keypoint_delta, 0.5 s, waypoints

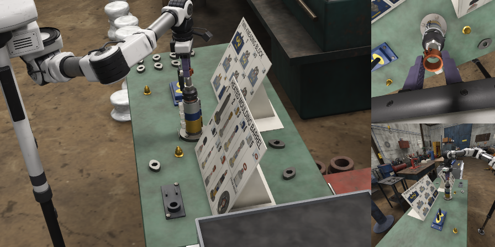R -83 907 1739, 0 100 1, -11 1 -99, 29. Base. Camera 1166, -5 54 84, 100 10 0

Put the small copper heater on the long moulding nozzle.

R501536501495500470502499527 B500500500
